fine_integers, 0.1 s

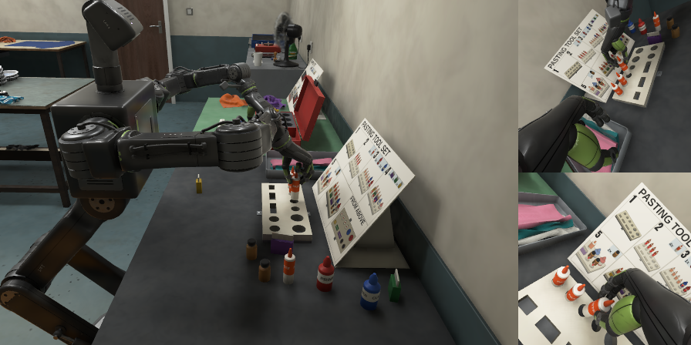R 518 64 110, -2 0 -100, 97 24 -2, 18, tips 16 32 124, 24 65 125, 6 65 125, -10 43 56, -22 42 51. L 411 310 174, 1 0 -100, -78 63 -1, 43, tips 15 -17 124, 23 -76 126, 7 -76 126, -10 -40 66, -21 -39 60. Base. Camera 377 -928 620, 3 90 -44, 100 -2 2
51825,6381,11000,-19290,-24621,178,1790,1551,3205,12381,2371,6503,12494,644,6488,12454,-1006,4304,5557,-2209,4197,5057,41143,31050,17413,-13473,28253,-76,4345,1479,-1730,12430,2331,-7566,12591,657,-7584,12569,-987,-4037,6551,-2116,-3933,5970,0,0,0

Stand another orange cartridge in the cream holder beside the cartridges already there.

51771,6912,10537,-19290,-24625,132,294,1699,4330,12053,2268,5878,12311,631,6023,12292,-1018,4329,5550,-2172,4198,5048,41161,31031,17408,-13473,28255,-81,4381,1494,-1687,12432,2329,-7570,12589,655,-7589,12565,-993,-4034,6561,-2086,-3937,5975,5,20,3
